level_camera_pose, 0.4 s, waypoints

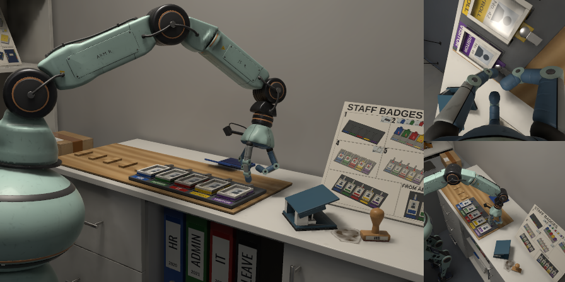R 113 418 1340, -21 93 -30, 57 37 74, 10, tips 0 0 147, 16 10 108, -16 10 108. Base. Camera 477, 0 23 97, 100 -2 0
R528605585479593470557537574010t500500500i500500500m500500500 B500500500

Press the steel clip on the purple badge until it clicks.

R527608586478593470556537574010t500500501
